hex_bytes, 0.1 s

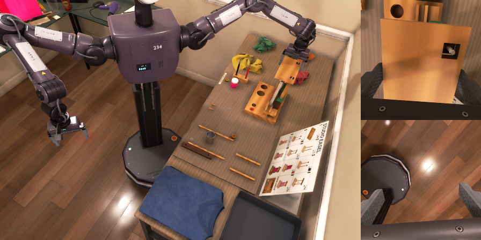R -436 906 574, 0 100 0, -95 0 -30, 110. L 651 895 1082, 0 100 0, 87 0 -49, 101. Base. Camera 2000, 3 80 61, 100 -3 0

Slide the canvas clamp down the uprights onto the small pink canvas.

8008008008008008000007FD80181A8008008002AD800800800
